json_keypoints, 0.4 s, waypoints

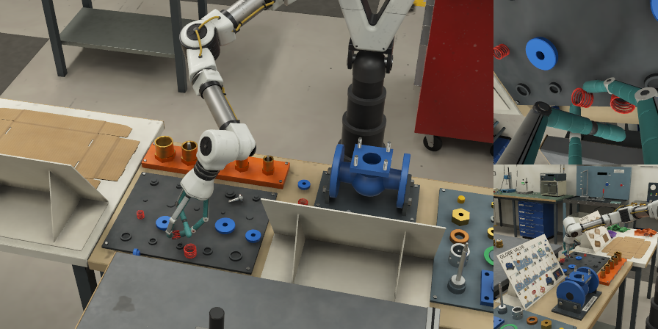R 701 -423 41, 19 -39 -90, 73 67 -14, 47, tips 0 54 154, 16 8 200, -16 8 200. Base. Camera 2001 115 1445, -74 -19 -65, -24 97 -2
{"arm": {"points": [677.6, -375.8, 148.9, 676.4, -445.4, 45.6, 725.3, -400.6, 36.5], "thumb": [0.0, 53.6, 154.3], "index": [16.0, 8.5, 199.7], "middle": [-16.0, 8.3, 199.6]}, "base": [0.0, 0.0, 0.000]}

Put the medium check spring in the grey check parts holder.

{"arm": {"points": [669.9, -358.8, 144.5, 667.7, -436.4, 49.3, 695.9, -396.4, 30.5], "thumb": [0.0, 53.2, 154.5], "index": [7.6, 6.8, 197.2], "middle": [-7.5, 6.9, 197.1]}, "base": [0.0, 0.2, 0.000]}
